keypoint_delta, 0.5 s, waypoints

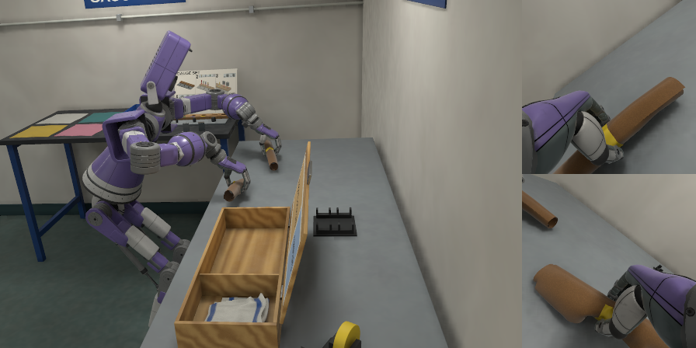R -134 724 1707, 2 100 2, 100 -2 -1, 29, tips 17 20 125, 18 66 126, 3 63 126, -13 60 121. L 1 723 2091, 0 100 0, -100 0 7, 30, tips 18 -19 125, 19 -66 126, 3 -63 127, -13 -62 121. Base. Camera 1628, -2 37 93, 100 6 0

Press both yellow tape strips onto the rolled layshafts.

R499484489514499521485499521t501537488i502475491m501488495r501496499 L499483501514500498484500498t501462487i500522492m501513495r500503499 B500500500
